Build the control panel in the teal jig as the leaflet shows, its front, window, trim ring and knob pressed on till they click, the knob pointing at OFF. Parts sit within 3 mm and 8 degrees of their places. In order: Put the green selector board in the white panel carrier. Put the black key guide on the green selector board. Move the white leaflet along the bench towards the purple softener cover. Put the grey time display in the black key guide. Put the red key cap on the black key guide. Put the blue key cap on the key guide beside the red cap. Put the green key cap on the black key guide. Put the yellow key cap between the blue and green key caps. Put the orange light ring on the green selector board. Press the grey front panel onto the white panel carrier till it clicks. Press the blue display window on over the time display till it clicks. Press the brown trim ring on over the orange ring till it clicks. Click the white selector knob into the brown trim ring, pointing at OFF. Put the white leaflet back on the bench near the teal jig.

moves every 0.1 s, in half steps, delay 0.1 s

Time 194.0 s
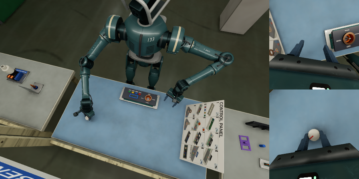C567 R394764298477592470421500562037e403700387 L559745322478594475425500566068e635674371

R502448500500496500500
R514420503500486500500
R533412510502476500500
R563436520502470500500
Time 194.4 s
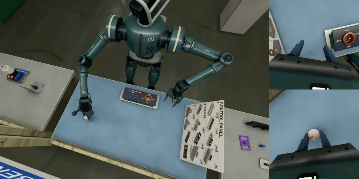C567 R395755298478592469419500558037e400696389 L559745322478594475425500566068e635674371

R592468528500468500500
R608492533500468500500
R612498533500466500500
R612500533500464500500
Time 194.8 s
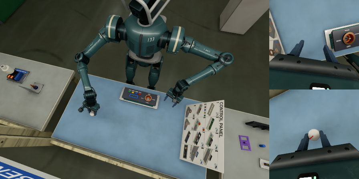C567 R410745302484592465409500541037e396695392 L559745322478594475425500566068e635674371

R612502535502464498500
R612502535502464498500
R612500535500462500500
R612500535500462500500
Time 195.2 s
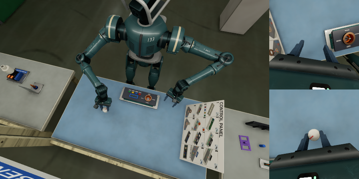C567 R436746310495593462401500513037e398697392 L559745322478594475425500566068e635674371

R610500535500464500500
R612500535500462500500
R612500535500462500500
R613500537502464498500e538506466
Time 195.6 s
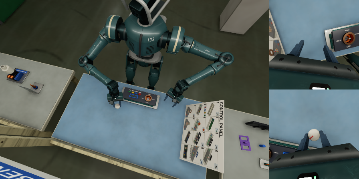C567 R460746317505592462401499485037e403700388 L559745322478594475425500566068e635674371

R611500537502464498500
R610498535500464500500
R611498537500464500500
R611498537500466500500
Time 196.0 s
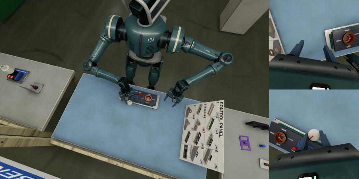C567 R484746325515593465409500459037e412702380 L559745322478594475425500566068e635674371

R611500537500468500500
R610500535500470500500
R602504536500472500500
R578512527500482498500
